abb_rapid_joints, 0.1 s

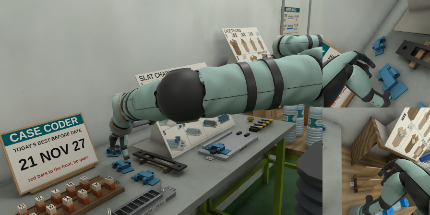R joints 47 91 -34 122 92 -109 125, 464 -404 151, 0 0 -100, 71 -70 0, 33, tips 13 8 92, 13 71 93, 5 37 62. L joints 69 71 -72 83 89 -46 34, 612 342 39, 0 0 -100, -98 21 0, 42, tips 12 -2 99, 13 -76 99, 5 -37 63. Torso joints 237. Base. Camera -29 846 395, 65 -71 -25, -74 -67 -5
T_ROB_R: MoveAbsJ [46.7,90.6,-34.5,121.9,92.2,-108.6,124.6], vmax, fine, tool0;
T_ROB_R: g_MoveTo 33.2;
T_ROB_R: Set_thumb [12.7,8.0,92.1];
T_ROB_R: Set_index [12.6,71.0,92.7];
T_ROB_R: Set_middle [5.3,36.5,62.3];
T_ROB_L: MoveAbsJ [69.1,71.3,-72.3,82.9,88.6,-45.6,33.6], vmax, fine, tool0;
T_ROB_L: g_MoveTo 41.8;
T_ROB_L: Set_thumb [12.3,-2.0,98.9];
T_ROB_L: Set_index [12.9,-76.0,99.1];
T_ROB_L: Set_middle [4.9,-36.7,62.6];
Set_torso [237.1];
Set_base [0.0,0.0,0.0];

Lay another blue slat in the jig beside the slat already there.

T_ROB_R: MoveAbsJ [46.7,90.5,-34.5,121.9,92.2,-108.7,124.6], vmax, fine, tool0;
T_ROB_R: g_MoveTo 32.7;
T_ROB_R: Set_thumb [12.6,8.4,91.9];
T_ROB_R: Set_index [12.7,71.3,92.6];
T_ROB_R: Set_middle [5.3,36.6,61.7];
T_ROB_L: MoveAbsJ [68.0,69.8,-72.3,82.1,87.0,-43.8,33.4], vmax, fine, tool0;
T_ROB_L: g_MoveTo 33.5;
T_ROB_L: Set_thumb [13.3,-10.0,91.4];
T_ROB_L: Set_index [13.4,-68.0,91.6];
T_ROB_L: Set_middle [4.9,-36.7,62.7];
Set_base [0.0,0.1,0.0];
